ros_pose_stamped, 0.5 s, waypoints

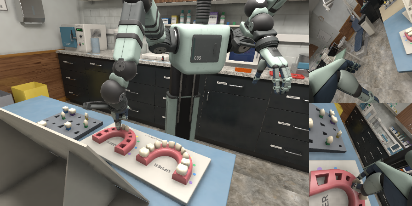R 329 -417 49, -4 0 -100, -97 22 4, 3, tips 14 28 104, 13 48 106, 6 38 53, -9 36 47. L 472 45 230, 0 0 -100, -100 0 0, 81, tips 13 10 103, 18 -89 104, 3 -89 105, -11 -90 102. Base. Camera 933 -408 395, -90 19 -39, 20 98 2
right_pose: {position: {x: 0.3292, y: -0.4166, z: 0.0494}, orientation: {x: 0.622, y: -0.782, z: -0.010, w: 0.015}}
right_gripper: {position: 0.0027}
right_thumb: {thumb_x: 0.0136, thumb_y: 0.0278, thumb_z: 0.1044}
right_index: {index_x: 0.0133, index_y: 0.0480, index_z: 0.1057}
right_middle: {middle_x: 0.0057, middle_y: 0.0383, middle_z: 0.0531}
right_ring: {ring_x: -0.0091, ring_y: 0.0359, ring_z: 0.0467}
left_pose: {position: {x: 0.4717, y: 0.0455, z: 0.2299}, orientation: {x: 0.707, y: -0.707, z: -0.001, w: 0.000}}
left_gripper: {position: 0.0806}
left_thumb: {thumb_x: 0.0126, thumb_y: 0.0103, thumb_z: 0.1033}
left_index: {index_x: 0.0178, index_y: -0.0890, index_z: 0.1043}
left_middle: {middle_x: 0.0034, middle_y: -0.0895, middle_z: 0.1053}
left_ring: {ring_x: -0.0106, ring_y: -0.0901, ring_z: 0.1021}
base: {forward: 0.0000, left: 0.0000, turn_left: 0.000}

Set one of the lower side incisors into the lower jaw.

right_pose: {position: {x: 0.3293, y: -0.4166, z: 0.0495}, orientation: {x: 0.623, y: -0.782, z: -0.010, w: 0.015}}
right_gripper: {position: 0.0137}
right_thumb: {thumb_x: 0.0134, thumb_y: 0.0189, thumb_z: 0.1046}
right_index: {index_x: 0.0121, index_y: 0.0580, index_z: 0.1050}
right_middle: {middle_x: 0.0057, middle_y: 0.0373, middle_z: 0.0551}
right_ring: {ring_x: -0.0091, ring_y: 0.0349, ring_z: 0.0487}
left_pose: {position: {x: 0.4718, y: 0.0455, z: 0.2298}, orientation: {x: 0.707, y: -0.707, z: -0.001, w: 0.000}}
base: {forward: -0.0002, left: 0.0000, turn_left: 0.000}
